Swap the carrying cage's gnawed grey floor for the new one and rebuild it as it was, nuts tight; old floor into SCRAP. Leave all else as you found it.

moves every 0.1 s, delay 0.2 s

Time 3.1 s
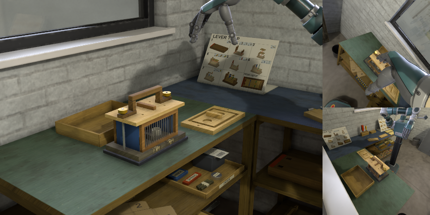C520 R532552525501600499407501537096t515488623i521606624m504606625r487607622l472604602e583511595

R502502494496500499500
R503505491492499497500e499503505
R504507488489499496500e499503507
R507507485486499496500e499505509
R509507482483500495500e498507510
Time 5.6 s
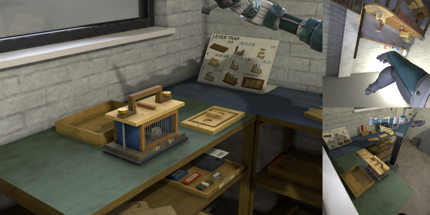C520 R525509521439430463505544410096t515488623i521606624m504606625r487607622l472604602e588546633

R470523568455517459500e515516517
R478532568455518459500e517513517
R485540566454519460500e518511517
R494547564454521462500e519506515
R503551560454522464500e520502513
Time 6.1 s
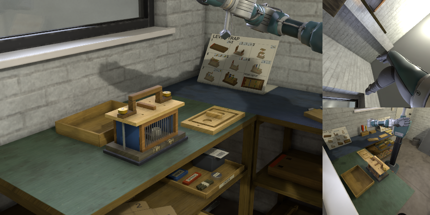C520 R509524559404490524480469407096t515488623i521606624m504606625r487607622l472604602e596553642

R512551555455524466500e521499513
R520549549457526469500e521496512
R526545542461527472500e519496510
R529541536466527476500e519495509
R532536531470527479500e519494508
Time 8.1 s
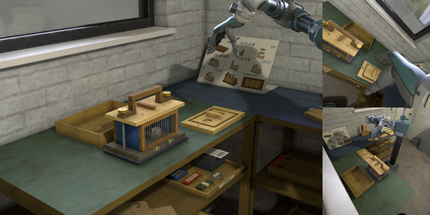C520 R553578608500600500425500566096t515488623i521606624m504606625r487607622l472604602e622549654

hold
R501499498
hold
R502498496
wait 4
B505503498
B513508494
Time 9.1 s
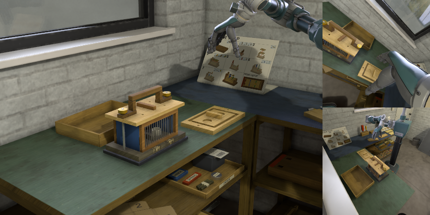C520 R553578607500600500425500566096t515488623i521606624m504606625r487607622l472604602e622549654

B523514489
B532520485
B539525482
B546528479
B550530477
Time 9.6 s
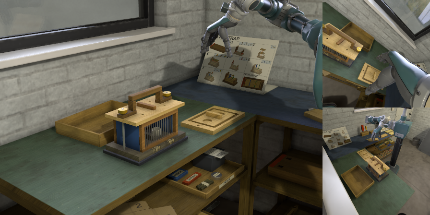C520 R542578608500600500428500569096t515488623i521606624m504606625r487607622l472604602e612549652

B553532475
B554533475
B553532475
B551530477
B546528479
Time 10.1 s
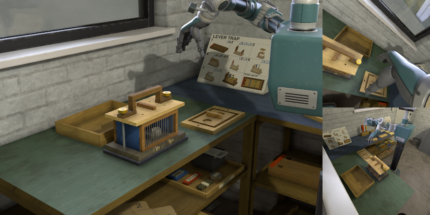C520 R518578612500600500434500575096t515488623i521606624m504606625r487607622l472604602e593549650

B540524481
B532520484
B524515488
B515510493
hold
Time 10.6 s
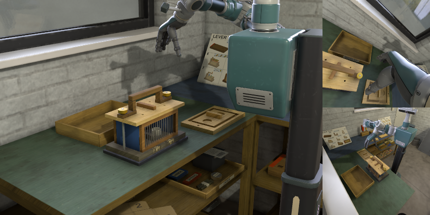C520 R501578616500600500439500579096t515488623i521606624m504606625r487607622l472604602e579549649

hold
hold
hold
hold
hold
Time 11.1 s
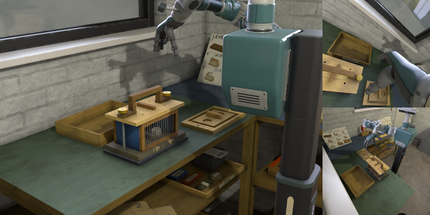C520 R501577617499600500439500579096t515488623i521606624m504606625r487607622l472604602e577549649

hold
hold
hold
hold
Ri501500500r500489501l500498501
Ri502500500m501500500r500458494l502476507
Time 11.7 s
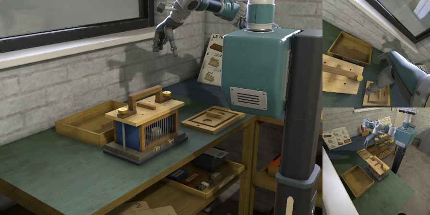C520 R500578617500600500439500579096t515488623i521606624m504606625r487607622l472604602e577549649

Ri502500500m502500500r502437467l506446496
Rm502500500r503450448l507439468
Rl505462455
Rl501489465
Rl500500486
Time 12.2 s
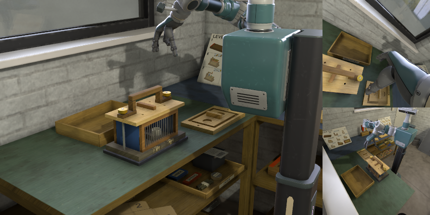C520 R500578617500600500439500579096t515488623i523606624m506606625r490540580l478541586e577549649

R500500498i500498501r500501495l500502494
R500507498500505500500t500506501i500491501m500494500
R501519498500514500500t500511501i500486501m500488500e494497499
R501533499500522500500t500512501i501488500m500488500e490491497
R502542499501529500500t500513500i501490500m500488500e482486494
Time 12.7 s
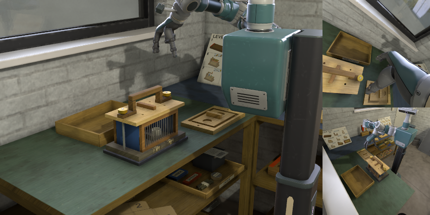C520 R500581616500600499446500584089t515494624i523596626m506600625r490540566l478539560e575549649

R502545499501532500500t500512500i500489500m500488500e476485492
R502544499500531500500t500513500i500489500m500488500e474484490
R502536499500527500500t500513500i500489500m500488500e476486490
R502525499500521500500t500510500i500495500m500490500e481488491
R501519499500513500500t500503500i500496500m500495500e487491493
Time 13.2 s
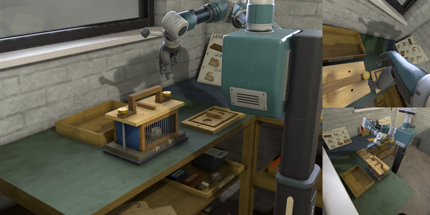C520 R501601617500600500490500599055t515511624i524580626m506583625r490540566l479540560e566542646

R501518499t500502500m500497500e492492495
R501514499t500505499i500495499m500497499r500500499l500500499e496495497
Rt501519496i499489498m500490497r500500497l500500498
R500501498t500504500i500498500m500497500r500500499l500499500
Rt500495501i500504501m500503501r500500501
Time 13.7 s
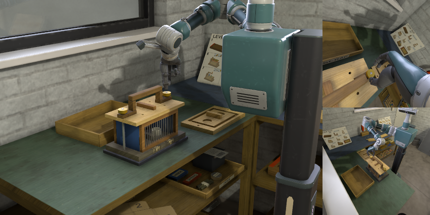C520 R501611617500600500505500600031t515525623i524570625m506571624r490540565l478540559e559537642

hold
hold
R501505498
R501510498
R501514498
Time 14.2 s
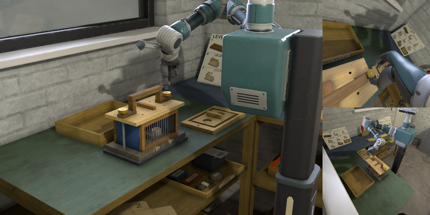C520 R501611617500600500505500600039t515520624i524574626m506574625r490540566l478539560e559537642

R500513498
R501510498
R501506499
hold
hold
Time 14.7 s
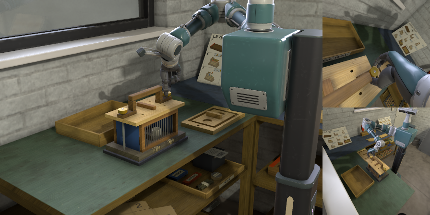C520 R501617617500600500505500600039t515520624i524574626m506574625r490540566l478539560e557541643

hold
R500500498501499500500t500503500i500496500m500498500
R500500498501498500500t500509500i500491500m500492500
R500500498500497500500t500511500i500489500m500488500
R500499499500497500500t500509498i500495499m500496499r500500499l501501499
R500499499500496500500t502521494i499492497m500493497r500500497l501501498
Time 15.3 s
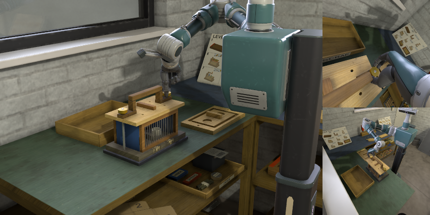C520 R501617617500600500503500600029t515525624i524568626m506569625r490540566l478539560e557541643

R500499498500494500500t503534486i498486494m500487493l501500497
R501499499500490500500t503535485i498484494m500486493r500500497l501500497
R501498500501485500500t503536485i498482494m499483493r500500497e514497504
R500498500501480500500r500500497l500500498
R499498499500476500500t499535484i497482494m500485494r500500497l500500498
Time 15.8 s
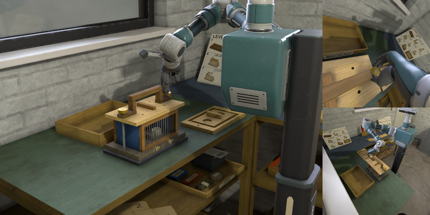C520 R501617617500600500488500599022t519528624i524565625m506566624r490540562l479539556e561541644

R500499499500471500500r500500497l500500498
R499499499500466500500e537504508
R499499499500457500500t494535484r500501498l500501498
R499499499500452500500
R500499499500461501500e547511504
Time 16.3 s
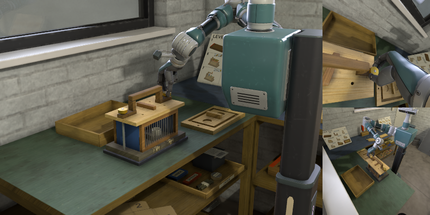C520 R501617617501600500439501579022t521528624i524565625m506565624r491540558l479540553e577542648

R500499500501474501500t498535484i497484494r499501499l500501499
R499499500501481501500
R499499501500483500500
R500499501500484500500i498485495m499484493r500501499l500501499
R499499501500484500500
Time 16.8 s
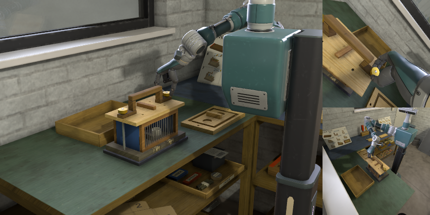C520 R501617616500600500409500540022t514528624i524564625m507567625r490542557l478541552e592546649

R499499501500479500500
R500499501500471500500
R500500501500466500500t503536484i497486495r500501500e516502498
R499499502500473500500
R498499501500486500500
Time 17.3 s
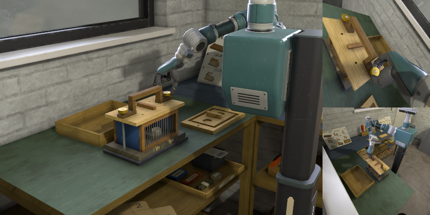C520 R502617616501600500400501499022t514528624i525564625m506567625r490543556l478542551e599548648

hold
R499499500
hold
R500500498500500500500
hold
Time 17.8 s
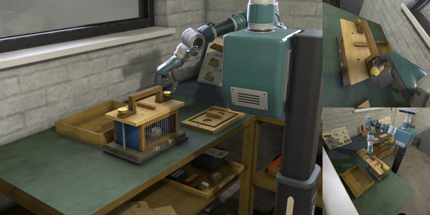C520 R502617616501600499401501487022t516528624i524564625m506566624r490543556l478542551e600548648

hold
hold
hold
R500500498500500500500
hold
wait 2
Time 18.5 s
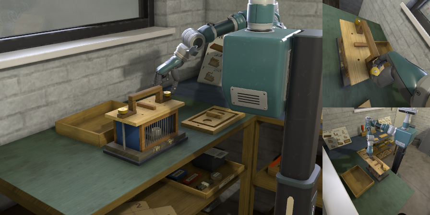C520 R502617616501600497401501489022t516528624i524564625m506566624r490543556l478542551e600548648

R499499499502500501500t500524491i498490497m500489496
R499499500503500501500t500506498i500498499m500497499e501505500
R499499500503501501500t500499500i500501500m500501500e503508501
R499499500502503500500t500499500i500502500m500502500e502507501
R499499499501508500500t499499500i500502500m500502500e500506501
R500500499500514500500t499499500i500502500m500503500
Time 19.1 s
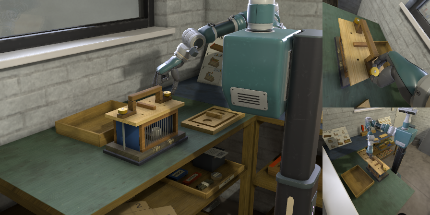C520 R501617617500600500400500491027t516525624i524566625m507568625r490543556l478542551e600550648

R501500498500526500500t499495499i500506500m500506500r500499502l500499501
R501500498500537500500m500504500r500500504l501497503
R500499498501545501500t499497500i499504500r500499504l500499504
R499499498500551501500m500500501l500499503e456488501
R499499498500555501500t500501501r500497504l501499505
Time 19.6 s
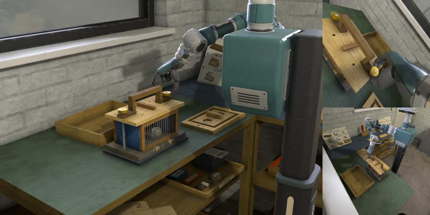C520 R502617617500600500408500540038t515520624i524572625m507573625r490542560l478540554e593550649

R499499498500557500500r500498504e436485493
R500500498500558500500r500499505l501500504
R501499498500558499500r500500502e441496486
R502500498500547499500r500500502l500500501
R502500498501526499500
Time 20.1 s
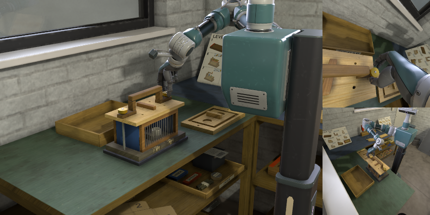C520 R501617617499600500483500598037t515521625i523573625m507573626r490540565l479539559e563545646

hold
hold
hold
hold
hold
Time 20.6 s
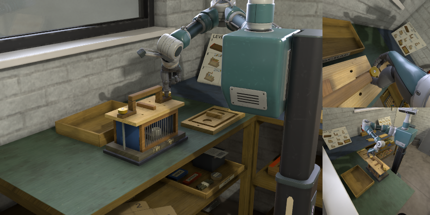C520 R502617617500600501505499600037t515521625i523573625m507573626r490540566l479539560e558545644

R499500499
hold
hold
R500500498
hold
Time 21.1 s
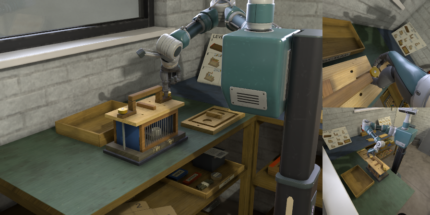C520 R501617617500600501505499600037t515521625i523573625m507573626r490540566l479539560e557545644

Rt500503500i500499501m500497500
R501499499500499500500t500508500i500494501m500492500
R501499498500498500500t500510500i500489500m500494500
R501499498500498500500t500505500i500493500m500494500
R500500499500497500500t500505499i500497499m500496499
R500500499500496500500t501517495i499493497m499490496r500500498l500501498
R501500498500494500500t502527490i498488496m499487494r500500497l501500497
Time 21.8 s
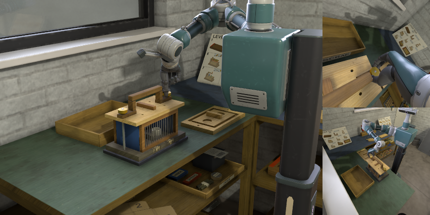C520 R501617617500600500502500600026t515526625i524566626m507567626r490540566l479539560e558545644

R501499498500490500500t502527490m499487494r500500497l501500497
R501499499500485500500t501527490i498488496m500486494r500500497l501500497e514497503
R500499499500481500500i498487496r500500497
R500499499500477500500t500528490i498486496m500485494r500500497l500500498
R500499499500472500500t501532487i498485495m499483493r500500497l500500498
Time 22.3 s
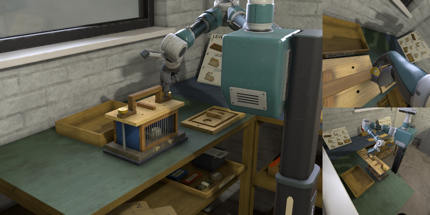C520 R501617617500600500481500598023t517528624i523565625m506566625r490540562l479539555e563545646

R500499499500467500500t500528489i499487496m499485494l500500498e537503508
R500499499500459500500t501532487i498486495m499484493r500501497l500501498
R500499499500452500500t501535484i498484494m499482492l500501498
R501499500500449500500t502537483i497484494e559513503
R500499500500450501500m500481492r499501499l500501499
